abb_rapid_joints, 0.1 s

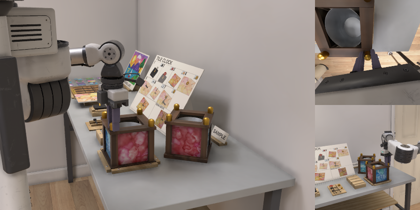R joints -94 89 80 141 82 97 -38, 515 119 148, 0 0 -100, -18 -98 0, 20. Torso joints 621. Base. Camera -46 -663 504, 66 69 -29, 73 -69 1
MoveAbsJ [-93.8,89.4,79.7,141.5,82.0,96.8,-37.8], vmax, fine, tool0;
g_MoveTo 19.7;
Set_torso [621.1];
Set_base [0.0,0.0,0.0];

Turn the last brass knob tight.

MoveAbsJ [-94.5,90.5,79.8,141.5,81.4,96.0,-9.7], vmax, fine, tool0;
g_MoveTo 0.2;
Set_torso [619.8];
Set_base [0.0,0.1,0.0];
